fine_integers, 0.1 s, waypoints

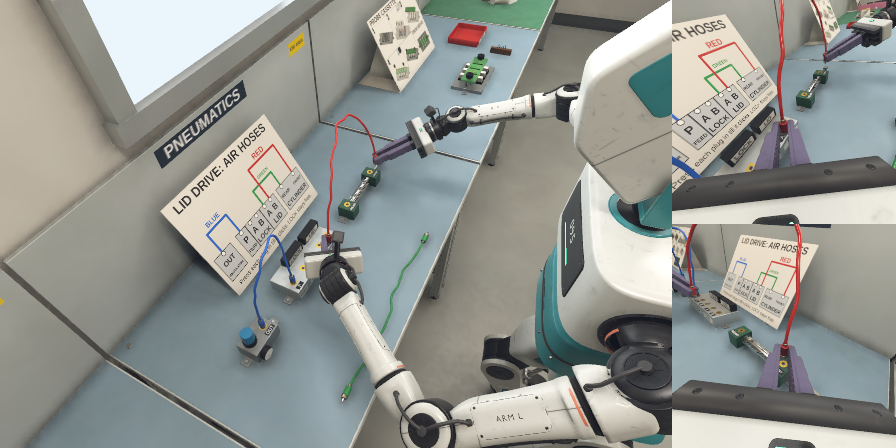R 608 -416 98, 81 44 -39, 48 -88 1, 14. L 638 -59 103, 40 -78 -48, -90 -44 -3, 14. Base. Camera 343 557 932, 27 -61 -75, -94 -33 -7
60763,-41595,9835,-23426,-6090,-15563,1365,63841,-5907,10253,19697,-12503,11941,1362,0,0,0

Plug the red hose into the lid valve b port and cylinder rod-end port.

61945,-41404,9004,-23292,-5611,-15885,0,65610,-9815,9749,19266,-11450,12790,0,-15,-5,-2
